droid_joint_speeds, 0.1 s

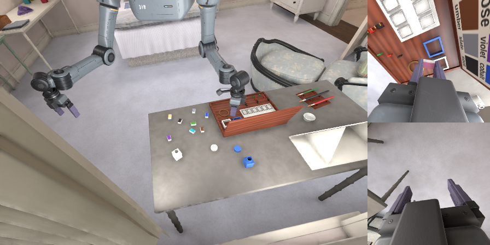R joints 22 13 7 77 41 -105 -51, 519 -439 167, 0 0 -100, 0 -100 0, 94. L joints -13 -4 27 109 24 -96 32, 293 429 84, 0 0 -100, 99 -13 0, 29. Torso joints 548. Base. Camera 992 375 789, -62 -22 -75, -23 97 -9

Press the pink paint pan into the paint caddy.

[0.00, 0.00, 0.00, 0.00, 0.00, 0.00, 0.00, 0.00, 0.22, 0.06, 0.45, -0.19, 0.17, -0.05, 0.06, 0.80, 0.000, 0.000, 0.000, 0.00]
